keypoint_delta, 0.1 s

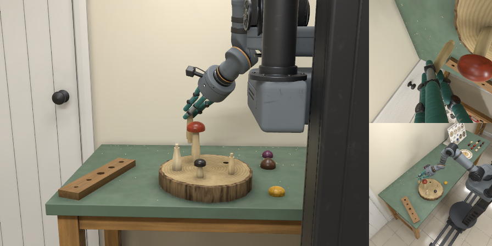R 15 259 1305, -49 64 59, 42 76 -49, 22. Base. Camera 1274, 0 22 98, 100 0 0

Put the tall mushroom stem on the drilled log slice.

R548492482510516491492484512 B500500500
